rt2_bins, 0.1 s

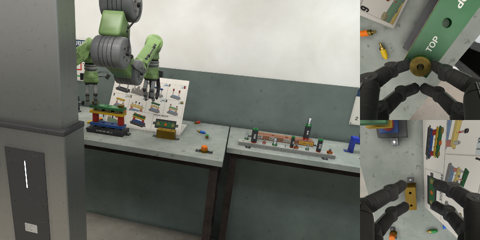R 454 -197 187, 0 0 -100, 100 -2 0, 36, tips 19 -26 146, 18 26 146, -18 25 146, -18 -25 146. L 373 82 151, 0 0 -100, -86 -50 0, 25, tips 19 20 146, 18 -20 146, -18 -8 142, -18 8 142. Base. Camera -844 -605 499, 94 18 -30, 22 -97 7

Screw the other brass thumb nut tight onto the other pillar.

0 128 128 128 128 128 128 182 128 128 128 128 128 128 128 128 128 128 128 128 130 129 129 128 128 101 236 128 128 128 128 128 128 128 128 128 128 128 128 128 128 128
